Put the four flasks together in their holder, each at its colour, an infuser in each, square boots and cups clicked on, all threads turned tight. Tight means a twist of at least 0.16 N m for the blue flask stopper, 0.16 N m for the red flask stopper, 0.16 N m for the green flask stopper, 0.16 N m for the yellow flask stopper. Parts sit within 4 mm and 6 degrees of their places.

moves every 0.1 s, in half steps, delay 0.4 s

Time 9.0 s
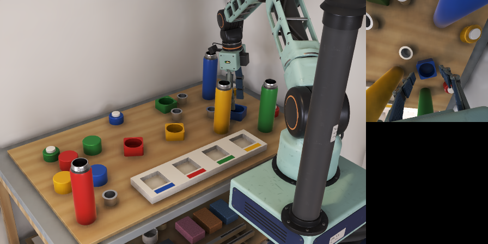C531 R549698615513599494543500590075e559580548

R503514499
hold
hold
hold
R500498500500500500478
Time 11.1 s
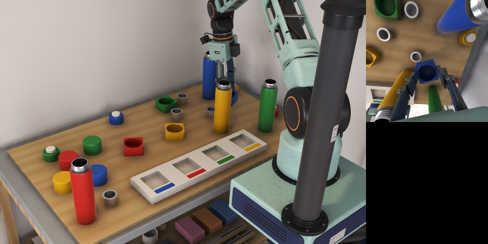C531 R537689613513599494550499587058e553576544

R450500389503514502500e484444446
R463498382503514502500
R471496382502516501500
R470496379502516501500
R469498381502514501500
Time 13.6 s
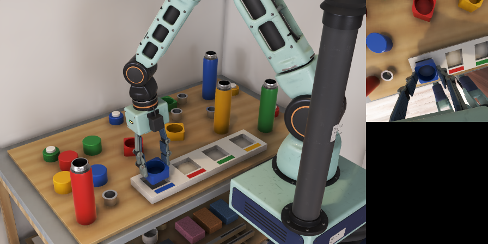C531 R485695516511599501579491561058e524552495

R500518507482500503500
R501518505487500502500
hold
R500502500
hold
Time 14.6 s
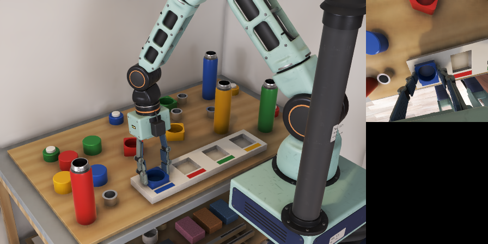C531 R485701516509599489579500561058e523557505

hold
hold
R499490502
R498474503
R492470514500502500500
R486480531500506500500
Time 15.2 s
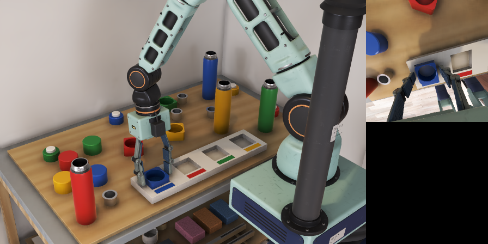C531 R485702516509599489579500561075e523557505

R477490558500516500500
R467494583500528500500
R459498599500536500500
R460502606500540500500
R461506607500542500500
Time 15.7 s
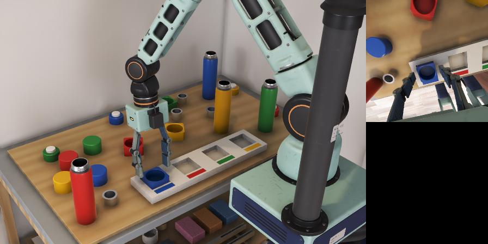C531 R483697520508599489581500559075e525556505

R462508606500540500500
R465508586499530502500
R468508560502520501500
R478504533502510501500
R489502514502504501500
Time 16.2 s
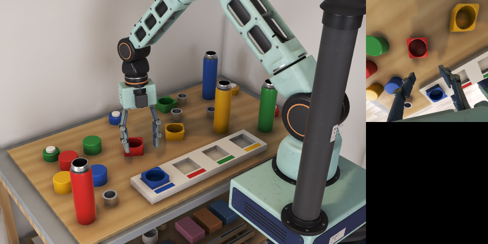C531 R473696547505599487596499529075e521566516

hold
hold
hold
R500514496
R501530494
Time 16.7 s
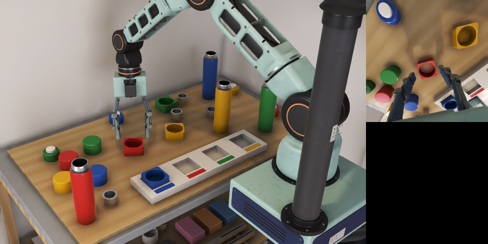C531 R466698561503599486599499512075e517576523

R501532494
R500524496
R499514497
hold
hold
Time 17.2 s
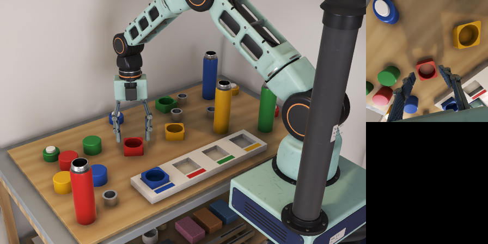C531 R466701560503599486599499512075e516577523

hold
R502500501500500500478
hold
R500500500
hold
hold
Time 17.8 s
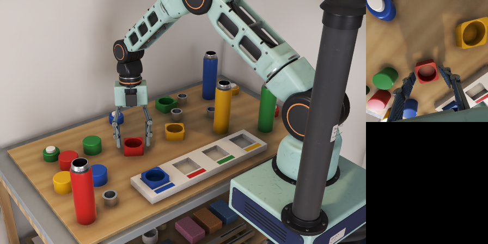C531 R466705560503599486599499512075e515579524

hold
R500488500
R500470500500500500490
R510458495502496501500
R526458483503490499500
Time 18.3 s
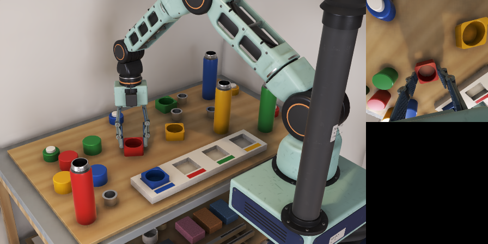C531 R466705560503599486599499512059e515579524

R551464465503480499500
R576476448505470499500
R591486438507464497500
R596492434508460495500
R596498434509460493500
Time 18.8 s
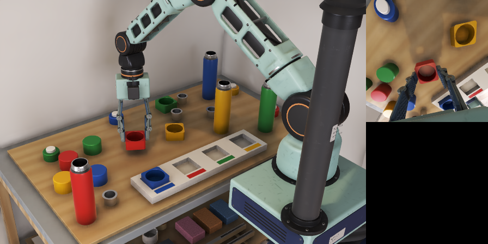C531 R469697558503599488599499516058e519572521

R594498433507464492500
R581500443504472493500
R559504461502480497500
R535506477501490498500
R515504490
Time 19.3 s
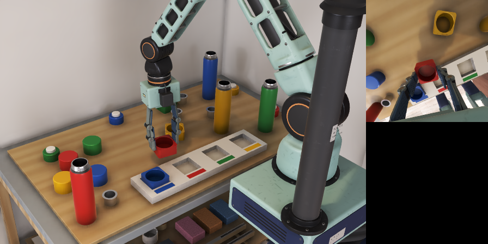C531 R493693542507600497588495548058e531554508

R502502497499500497500
hold
hold
R501514503502500501500
R500528500
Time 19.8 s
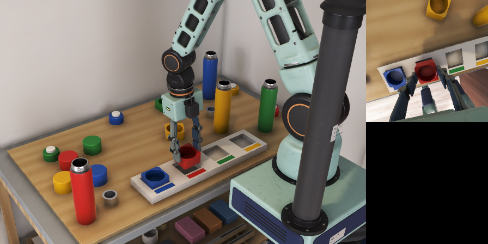C531 R506694532509600501579492561058e536548502

R499524497
R500512496
R500508500492500502500
R500512504483500501500
R500516507483500501500
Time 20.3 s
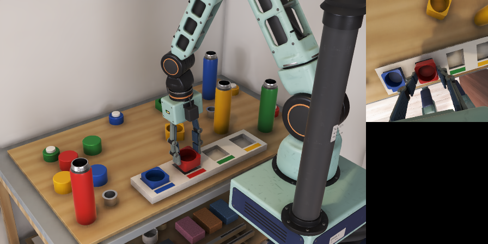C531 R506697532510599501579491561058e534550503

R500516504489500503500
R501510503
hold
hold
hold
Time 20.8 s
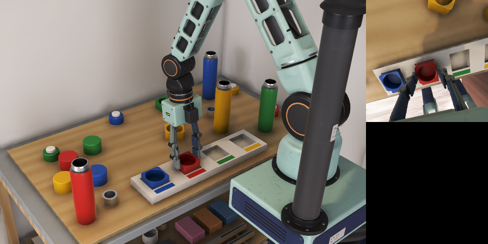C531 R506701533509599492579498561058e534554511

R500500500500500500516
hold
hold
hold
hold
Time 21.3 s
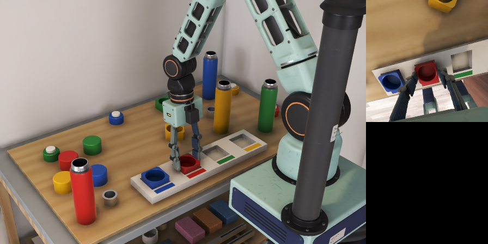C531 R506702533508599490579500561059e534555513

hold
R500490500
R498472503
R495460516
R493460538500504500500
R490474567498514499500e514508523
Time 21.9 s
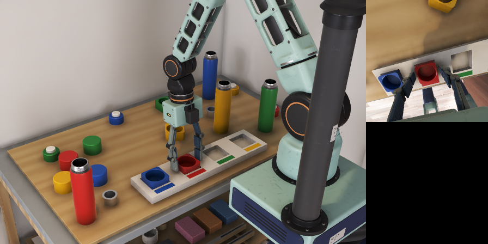C531 R506702533508599490579500561075e534555513

R485488596498526499500
R480502611500538500500
R478512615500546500500
R479518613500546500500
R479518613500544500500
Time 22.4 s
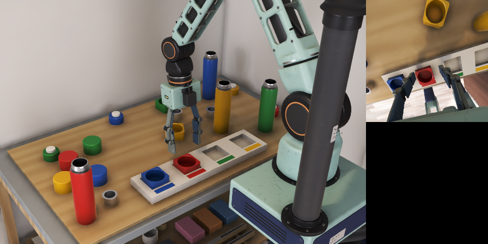C531 R504693544508599489583500555075e539553513

R482516596500536500500
R486512573502524501500
R492508544502512501500
R496502519
hold
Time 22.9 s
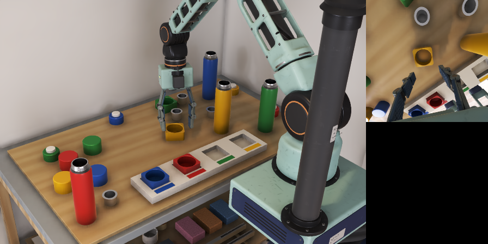C531 R499697575504599485598499517075e534567529

hold
hold
R499516497502500501500
R500530493
R500532493
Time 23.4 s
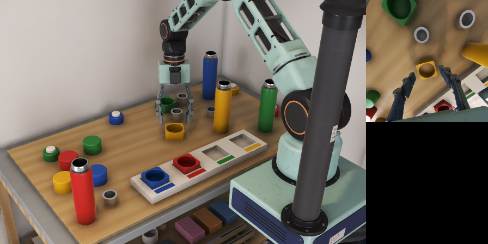C531 R497698583502599485600499509075e533574534

R499524497503500499500
R501514498
hold
hold
R500500500500500500478
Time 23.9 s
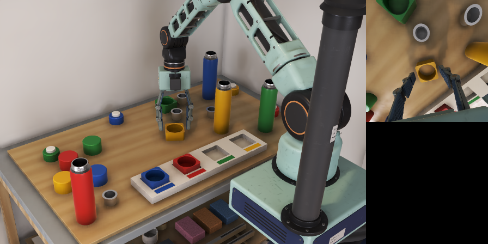C531 R497704582502599486600499509075e532576535

hold
hold
hold
hold
hold
R500496500
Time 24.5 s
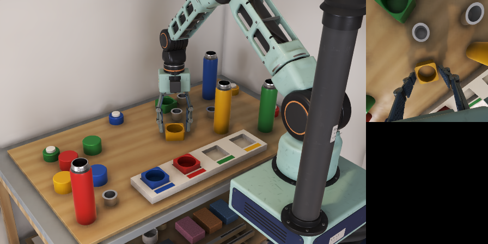C531 R497705582502599487600499509068e532576535

R500474500499500502490
R505452496499498502500
R527440481501488503500
R556440466501480503500
R585452451501472505500
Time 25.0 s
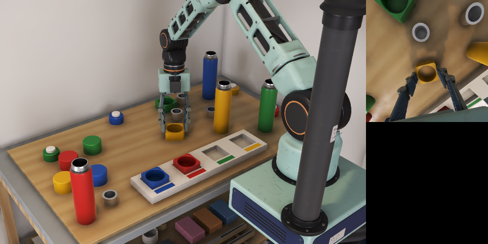C531 R497705582502599487600499509059e532576535

R604472443500466507500
R614498450500462507500
R619518464501460505500
R622522480503462507500
R622516491503466507500
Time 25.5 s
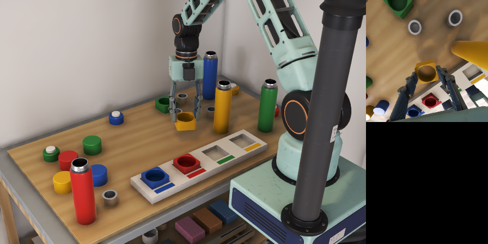C531 R508690575500599488597502523058e542561527

R597510498502476504500
R569508502502486501500
R534504502
R511500502500498500500
hold
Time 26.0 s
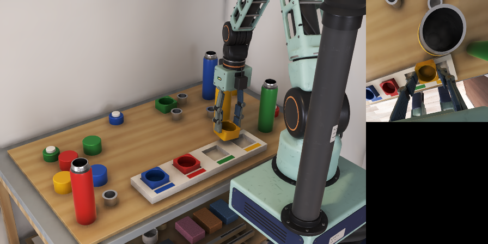C531 R541693566496599490583509556058e562552523

hold
R498514499501498498500
R500528500
R502524501
R504512500
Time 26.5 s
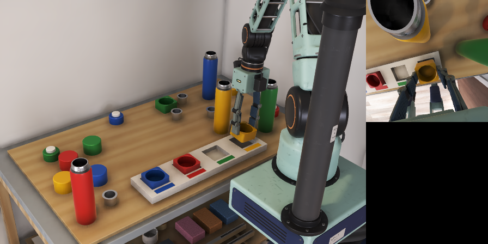C531 R550694567495599491579509561058e568552523

R502508501501500491500
R496512500499500483500
R493516500498500480500
R495516501498500487500
R497510501
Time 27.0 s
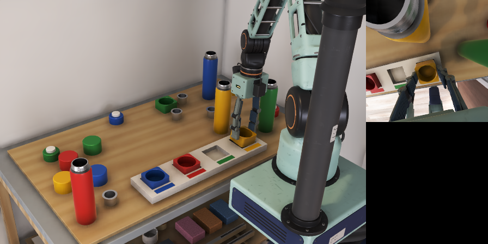C531 R551698567496600491578509562058e567554526

hold
hold
hold
R500500500500500500514
hold
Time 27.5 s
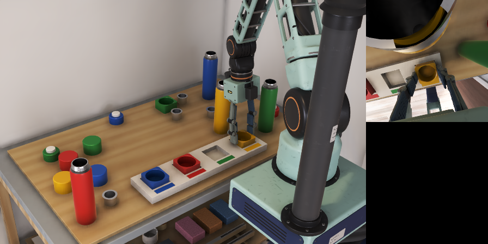C531 R550702567508599490579500562058e557557528

hold
hold
R499486502
R497460505
R495430509502502501500
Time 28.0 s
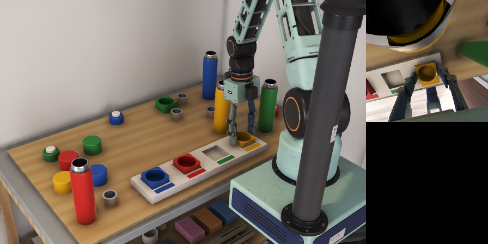C531 R550702567508599490578500562070e557557528

R491400515505504503500
R486384524507504504500
R482382534509504505500
R476388551510506506500
R471402571510506506500
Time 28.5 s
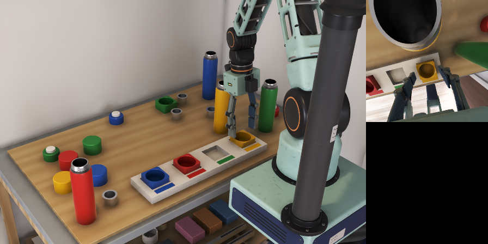C531 R549693568508599491579500561073e559553523

R466430592510506506500
R462462610512506507500
R462486622511506509500
R465498628511506509500e493548578
R475508627512506507500
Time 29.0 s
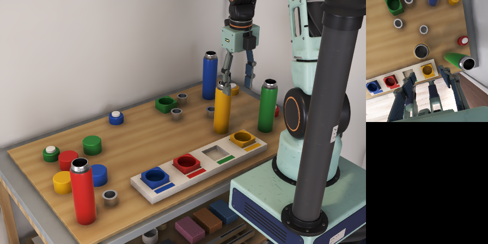C531 R544663580503600500582498557073e563544509

R485516631514506508500
R485520631512506507500
R481516629510504506500
R480512611510502506500
R484508586507502504500
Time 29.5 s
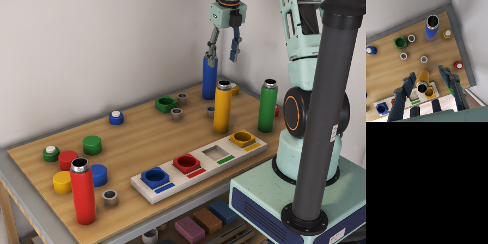C531 R534658612496599509585498552073e560555526

R489506554
R494504522
hold
R502498501
R501500503502500501500
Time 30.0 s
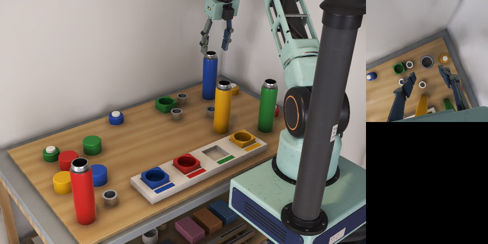C531 R530661643491598516587500549073e557578546

R500512504502500501496
R498532508502500501500
R496550511502500501500
R495560513
R495554509
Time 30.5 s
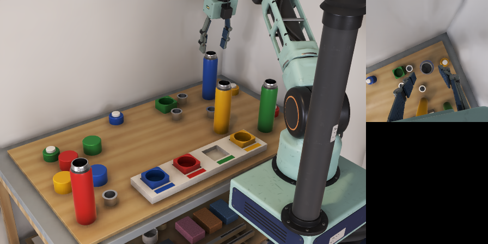C531 R530662646491598517587499549073e556581548

R496542507
R497524505
R499510502
hold
hold
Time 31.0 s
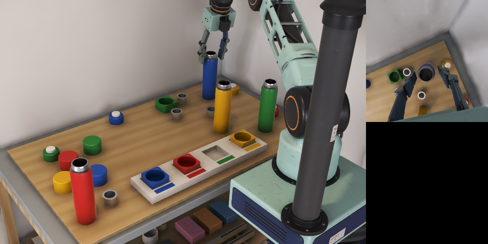C531 R529674648490598518587499549069e556587551

R500500500
R500500500500500500474
hold
hold
hold
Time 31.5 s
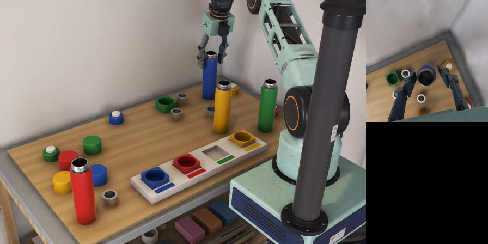C531 R528677649490598518587499549069e555589552

hold
hold
R500496500
R500476500
R499452495
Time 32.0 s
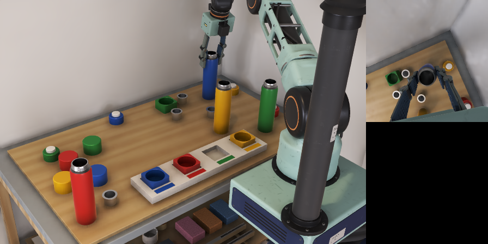C531 R528677649490598518587499549051e555589552

R490438471500496500500
R479440441500492500500
R470452410501490498500
R463470387501488498500
R461486379501486498500
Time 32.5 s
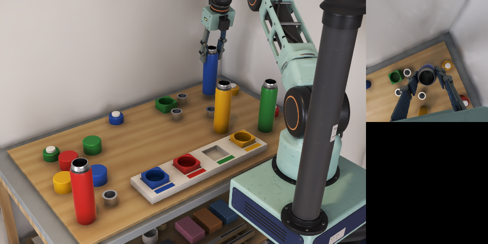C531 R528671648490598518587499549051e556587551

R462496377499484497500
R463498375498482496500
R460498376499484497500
R459498375499484497500
R462498377499484497500
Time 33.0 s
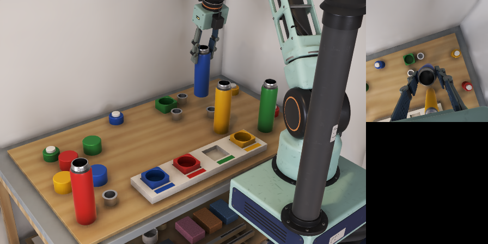C531 R518661620489597520581497559051e555561532

R463496380499486497500
R461496379499488497500
R459496378
R461498379498496499500
R463500380
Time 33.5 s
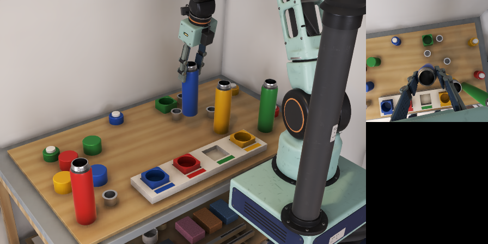C531 R508661587488597520571494570051e555546510

R459500378
R456502378
R458504379
R461506383
R463508387
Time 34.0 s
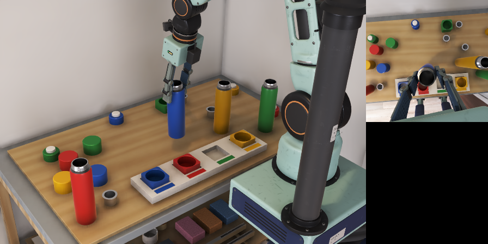C531 R497660553488597520567493574051e556539492

R469510412497500501500
R479512438
R490508471
R496502491
hold
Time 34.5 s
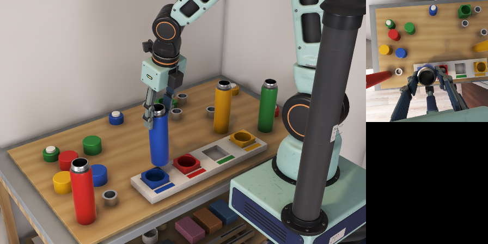C531 R486661521488597520567493574051e557536481

hold
R500510500
R499520497501500498500
R498520496
R498514499
